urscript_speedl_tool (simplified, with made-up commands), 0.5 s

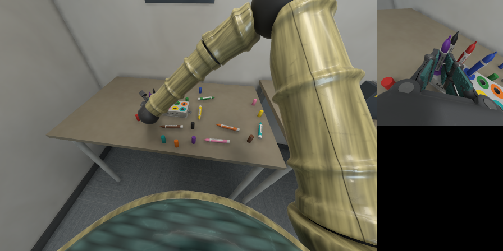R -213 430 600, -22 38 90, 97 -1 24, 17. Base. Camera 518, 0 72 69, 100 0 0

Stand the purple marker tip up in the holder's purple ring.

speedl(in_tool([-0.010, 0.000, 0.005, 0.00, 0.00, 0.00]), a=5)
rq_move(187)
set_base([0.000, 0.000, 0.000])
